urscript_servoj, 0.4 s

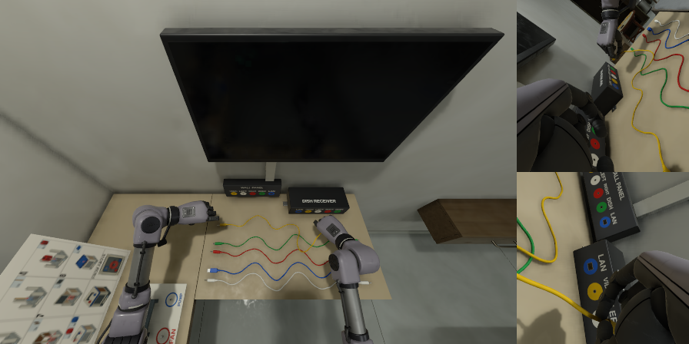R joints -11 6 118 18 -55 -51, 464 -278 76, 43 -26 -86, 71 68 15, 0, tips 14 38 108, 21 52 110, 5 45 63, -12 43 56, -28 40 50. L joints 7 19 113 69 -85 -70, 477 190 143, 31 -27 -91, -8 95 -30, 10, tips 16 -29 108, 22 -64 109, 5 -43 74, -11 -40 66, -27 -38 59. Torso joints 466. Base. Head 0 55. Camera 232 0 809, 57 0 -82, 0 -100 0
servoj([-0.1967, 0.1103, 2.0648, 0.3072, -0.9575, -0.8838]) # right
rq_move(255) # right
set_thumb([0.014, 0.038, 0.108]) # right
set_index([0.021, 0.052, 0.110]) # right
set_middle([0.005, 0.045, 0.063]) # right
set_ring([-0.012, 0.043, 0.056]) # right
set_little([-0.028, 0.040, 0.050]) # right
servoj([0.1269, 0.3292, 1.9713, 1.2030, -1.4790, -1.2131]) # left
rq_move(229) # left
set_thumb([0.016, -0.029, 0.108]) # left
set_index([0.022, -0.064, 0.109]) # left
set_middle([0.005, -0.043, 0.074]) # left
set_ring([-0.011, -0.040, 0.066]) # left
set_little([-0.027, -0.038, 0.059]) # left
set_torso([0.466])
set_base([0.000, 0.000, 0.0000])
set_head([-0.0015, 0.9587])

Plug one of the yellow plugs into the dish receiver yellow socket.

servoj([-0.1294, 0.2156, 1.9685, 0.7020, -1.0378, -1.1512]) # right
rq_move(254) # right
set_thumb([0.017, 0.050, 0.102]) # right
set_index([0.020, 0.040, 0.102]) # right
set_ring([-0.012, 0.042, 0.056]) # right
rq_move(228) # left
set_middle([0.005, -0.043, 0.075]) # left
set_little([-0.027, -0.038, 0.060]) # left
